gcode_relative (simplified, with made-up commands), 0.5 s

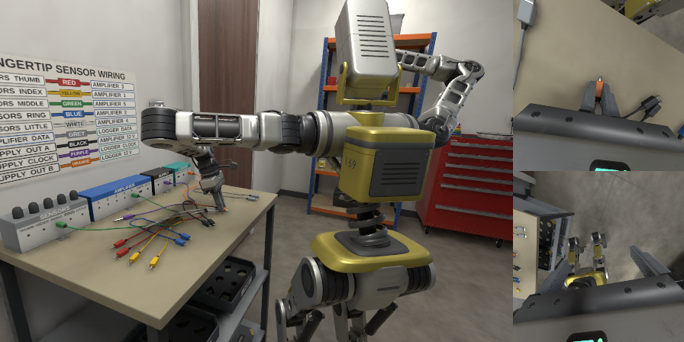R 290 -180 352, 0 0 -100, 0 -100 0, 110. L 251 367 17, -10 -30 -95, -94 33 0, 12. Base. Camera -596 425 388, 94 -20 -27, -20 -98 4

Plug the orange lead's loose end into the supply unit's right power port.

T2 G91 G1 X3.6 Y1.0 Z40.5 A0.0 B0.0 C5.9 S0.0
